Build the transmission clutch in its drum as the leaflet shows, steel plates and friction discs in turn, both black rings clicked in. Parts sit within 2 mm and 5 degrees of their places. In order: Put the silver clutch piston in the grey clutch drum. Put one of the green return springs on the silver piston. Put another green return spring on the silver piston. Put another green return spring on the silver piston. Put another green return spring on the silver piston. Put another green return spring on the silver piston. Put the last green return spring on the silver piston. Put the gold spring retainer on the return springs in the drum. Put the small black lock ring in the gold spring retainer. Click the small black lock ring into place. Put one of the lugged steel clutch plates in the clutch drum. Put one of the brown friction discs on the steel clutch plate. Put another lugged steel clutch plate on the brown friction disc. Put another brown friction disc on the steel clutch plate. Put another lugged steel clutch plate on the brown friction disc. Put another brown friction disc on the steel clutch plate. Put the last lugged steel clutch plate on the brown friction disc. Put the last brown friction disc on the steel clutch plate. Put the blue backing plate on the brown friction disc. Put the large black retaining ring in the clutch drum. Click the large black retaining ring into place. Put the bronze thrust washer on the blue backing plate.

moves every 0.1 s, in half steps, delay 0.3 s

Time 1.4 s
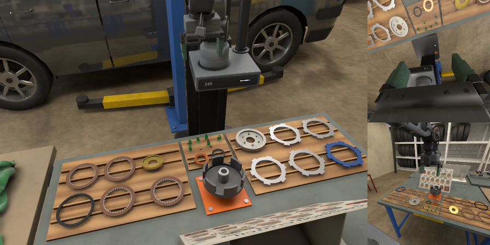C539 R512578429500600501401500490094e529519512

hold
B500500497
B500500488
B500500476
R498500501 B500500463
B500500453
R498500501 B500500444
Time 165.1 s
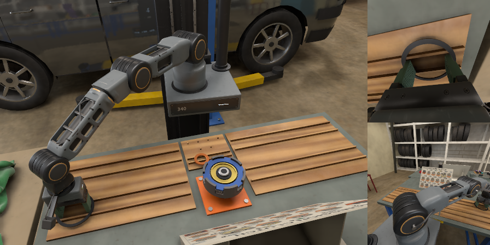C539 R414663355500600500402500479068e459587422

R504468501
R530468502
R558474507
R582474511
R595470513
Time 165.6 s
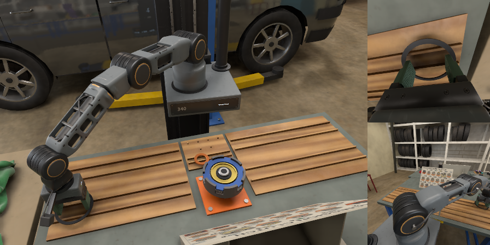C539 R418658355500600500402500479068e460580422

R601468514
R601468514
R601468514
R601468512
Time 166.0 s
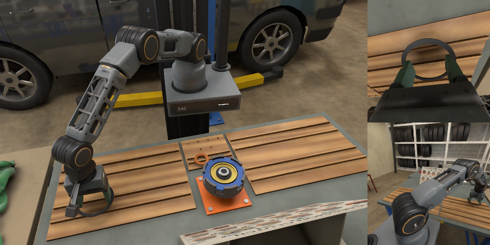C539 R436652358499600500402499479068e470560424

R601468512
R601468514
R601468514
R601470512
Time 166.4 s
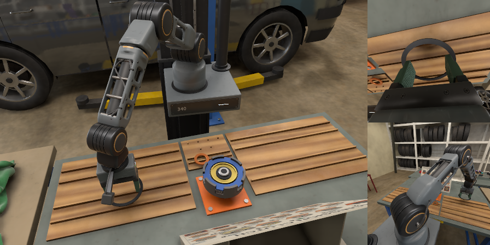C539 R458645361499600500402499479068e482547428

R601472512
R601476512
R603482511
R605490513
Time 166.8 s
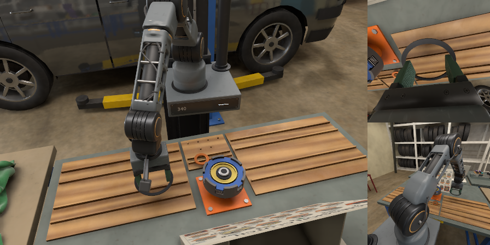C539 R481638364499600500402499479068e493539433

R605496513
R605500513
R603508511
R594514511
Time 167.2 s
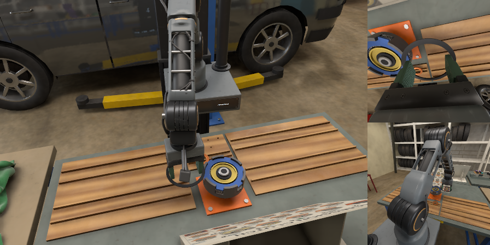C539 R506636368499600500402499479068e503535436

R569516510
R541514505
R517510502
R504504501
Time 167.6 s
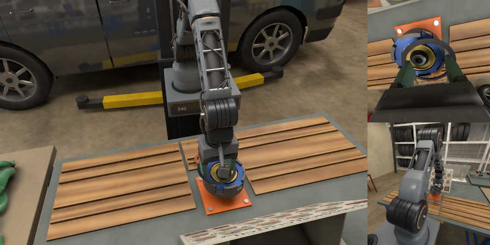C539 R523638370499600500402499479067e511536436

hold
R500498500
hold
hold
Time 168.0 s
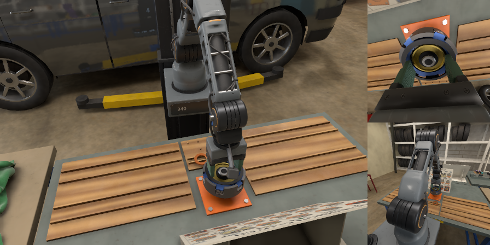C539 R525639370500600500402500479067e513536435

R500504500
R500508500
R500510500
R500508500
R500508500
R500506500
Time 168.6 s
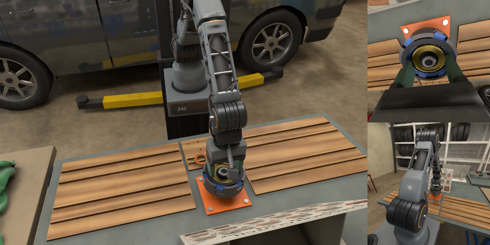C539 R525641370500600500402500479067e513537435

hold
hold
hold
R500500500498500501493
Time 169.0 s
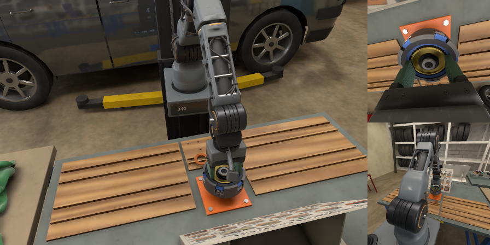C539 R525642370500600500402500479068e513537434

hold
R500500500500500500500
hold
hold
hold
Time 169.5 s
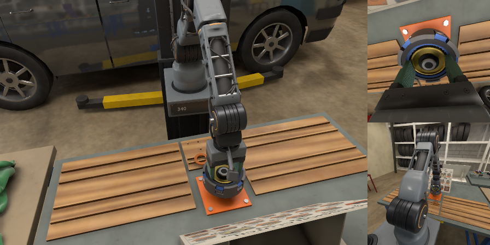C539 R525642370499600499402499479065e513537434

hold
hold
R500494500
R500488500502500499518
R500490500
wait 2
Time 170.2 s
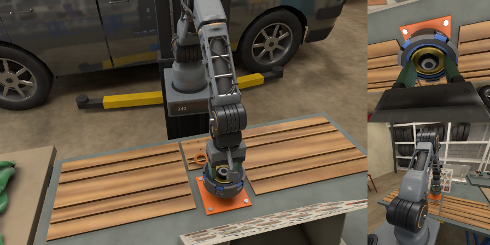C539 R525641370500600500402500479061e513537435

hold
hold
hold
R500504500
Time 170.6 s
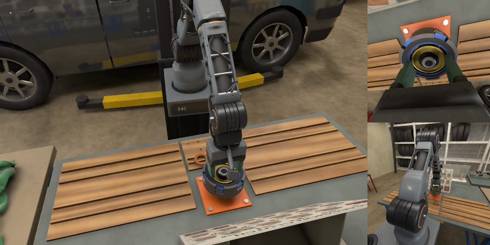C539 R525641370500600500402500479075e513537435

R500508500
R500512500
R500514500
R500520500
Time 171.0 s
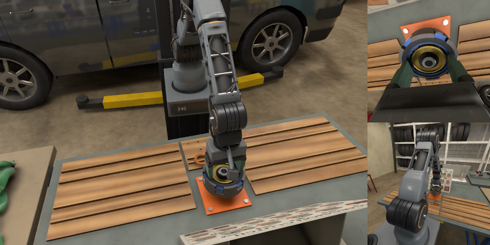C539 R525642370500600500402500479079e513537434

R500528500
hold
hold
R500516500
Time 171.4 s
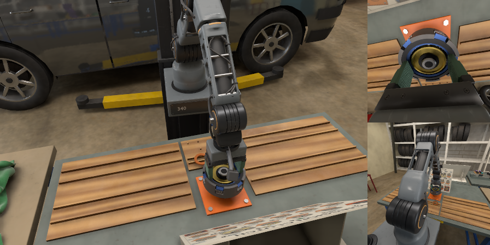C539 R525642370500600500402500479078e513538434

R500506500
R500488500
R499472502500500500480
R490468524
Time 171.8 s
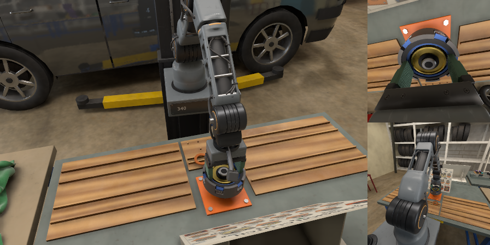C539 R525642370500600501402500479078e513538434

R478476548
R467488567
R462498581
R459504586
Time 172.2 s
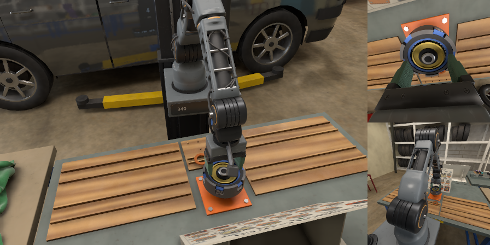C539 R524637374500600501402500479069e511532440

R461510583500500500500
R466536572
R476562554500500500500
R487578528
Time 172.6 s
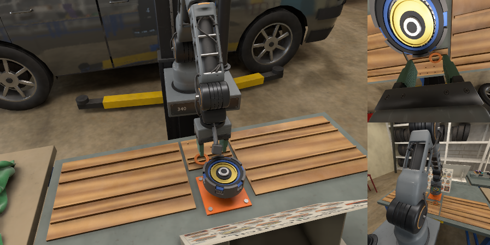C539 R515636391500600500402500479058e507525451

R494580510
R498562501
R499538498
R500518500
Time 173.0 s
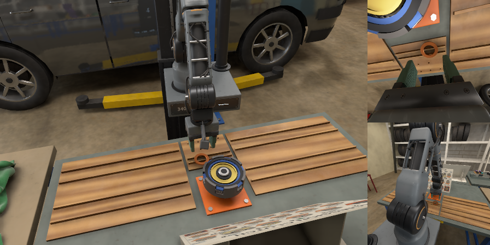C539 R511650401500600500402500479058e506529444

hold
hold
hold
R500510500
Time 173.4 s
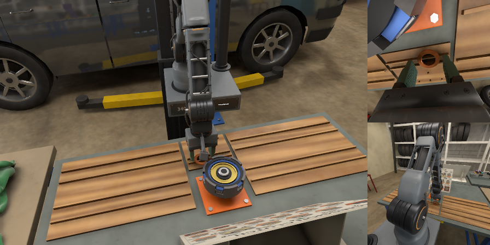C539 R511658401500600500402500479058e507532440

R501518502
R500520500
R500516500
R500508500
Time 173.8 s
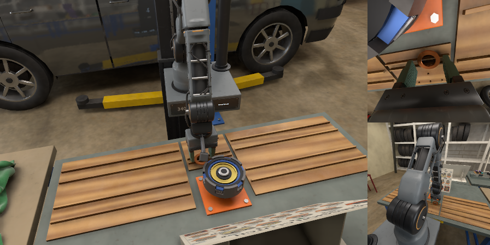C539 R511660401500600500402500479058e507533438

hold
hold
R500500500500500500487
hold
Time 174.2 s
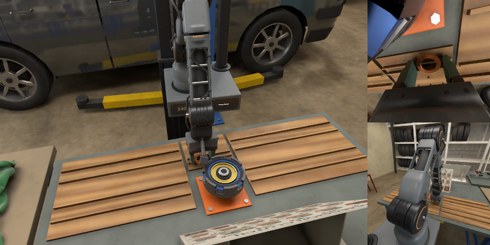C539 R511662401500600500402500479058e507534437

hold
hold
hold
hold
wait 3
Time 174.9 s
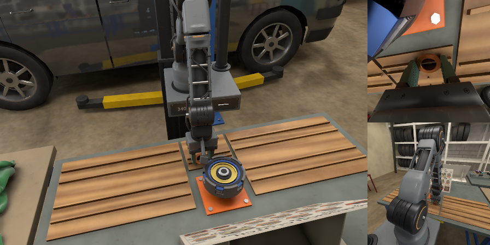C539 R511662401500600500402500479050e507534437

hold
R500486500
R500468500
R500450500
R500438500
R501422498
R507412488
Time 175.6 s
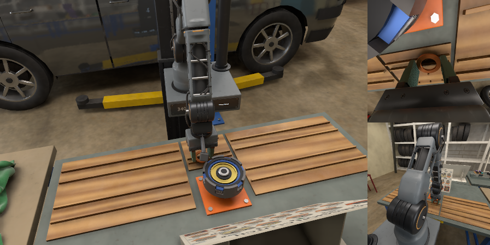C539 R511654401500600500402500479050e507531442

R519428462
R530452436
R538476419
R540494412
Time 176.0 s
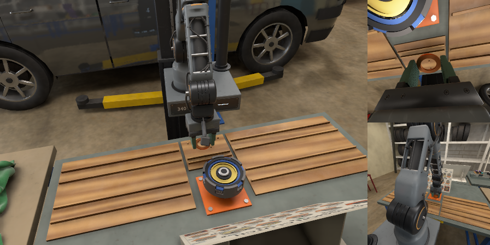C539 R513638397500600500402500479050e506524453

R541508414
R537514422
R526514443
R515514465
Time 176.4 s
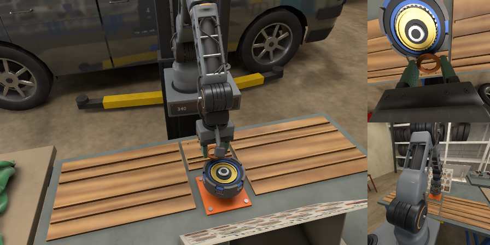C539 R521636379500600501402500479050e510530442

R508510483
hold
hold
hold
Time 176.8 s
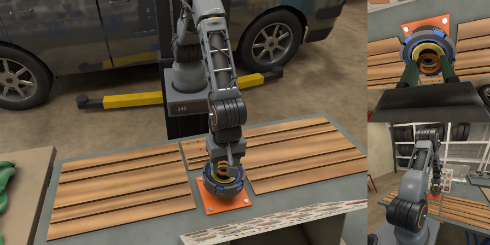C539 R526639370500600500402500479050e512536436

R498504501
R498508501
R498510501
R500510500
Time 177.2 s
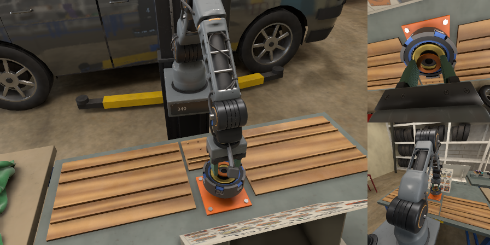C539 R525639370500600500402500479050e512536436

R500510500
R500510500
R500508500
hold
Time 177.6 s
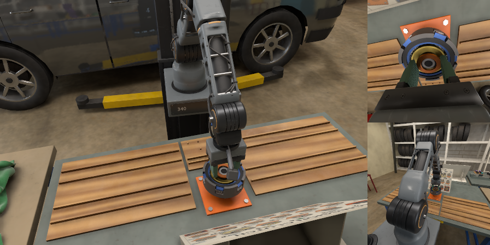C539 R525642370500600500402500479050e513537435

hold
hold
R500498500500500500510
R500498500500500500505
R500500500
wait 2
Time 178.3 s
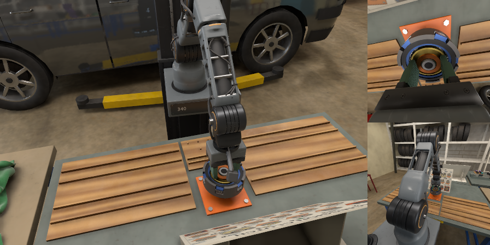C539 R525642370500600500402500479050e513537434

hold
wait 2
R500484500
R500466500500500500539
R499450502
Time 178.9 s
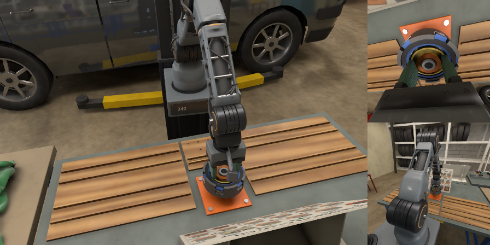C539 R525643370500600500402500479055e513538434

R497438505
R497422513
R496412524
R493412535
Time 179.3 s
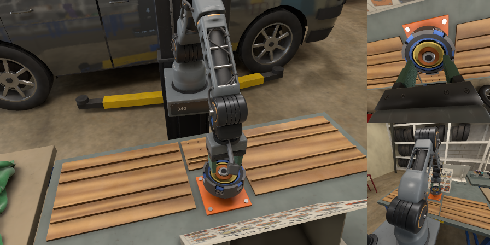C539 R525632371500600500402500479069e512533439

R492422538
R494446531
R495466520
R499484511
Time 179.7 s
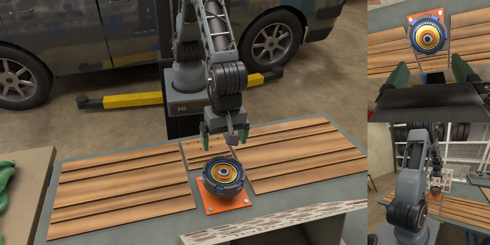C539 R524614377500600500402500479094e509525452

hold
hold
hold
hold
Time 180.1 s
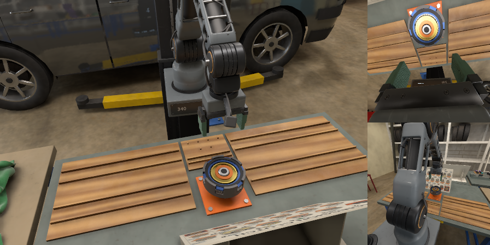C539 R523609380500600500402500479094e508523456

hold
hold
hold
hold
